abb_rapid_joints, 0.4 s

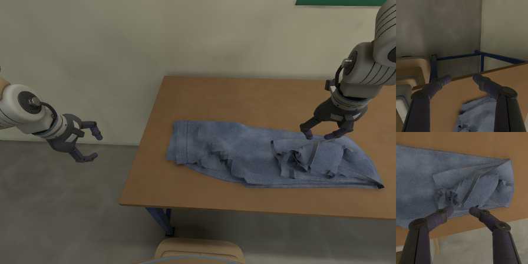R joints 133 30 -131 110 -71 15 -103, 418 -326 966, 15 -21 -96, -12 -97 20, 27, tips 0 -23 145, 0 21 146. L joints 123 58 -117 133 -72 -8 -18, 378 335 921, 34 -1 -94, 94 0 35, 39, tips 0 28 146, 0 -27 147. Torso joints 453. Base. Head 3 49. Camera 103 5 1320, 66 4 -75, 6 -100 0
T_ROB_R: MoveAbsJ [133.4,29.5,-130.8,109.8,-71.3,15.0,-103.1], vmax, fine, tool0;
T_ROB_R: g_MoveTo 27.4;
T_ROB_R: Set_thumb [0.0,-23.4,145.4];
T_ROB_R: Set_index [0.0,20.7,145.6];
T_ROB_L: MoveAbsJ [122.6,57.9,-117.3,133.1,-72.3,-8.3,-17.7], vmax, fine, tool0;
T_ROB_L: g_MoveTo 38.9;
T_ROB_L: Set_thumb [0.0,28.1,146.2];
T_ROB_L: Set_index [0.0,-27.4,147.2];
Set_torso [453.3];
Set_base [0.0,0.0,0.0];
Set_head [3.3,48.6];

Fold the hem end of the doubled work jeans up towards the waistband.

T_ROB_R: MoveAbsJ [128.0,34.1,-132.1,105.5,-68.8,15.0,-99.9], vmax, fine, tool0;
T_ROB_R: g_MoveTo 23.2;
T_ROB_R: Set_thumb [0.0,-23.0,146.3];
T_ROB_R: Set_index [0.0,21.9,146.6];
T_ROB_L: g_MoveTo 38.6;
T_ROB_L: Set_thumb [0.0,27.4,146.2];
T_ROB_L: Set_index [0.0,-27.5,147.2];
Set_base [0.0,0.1,0.0];
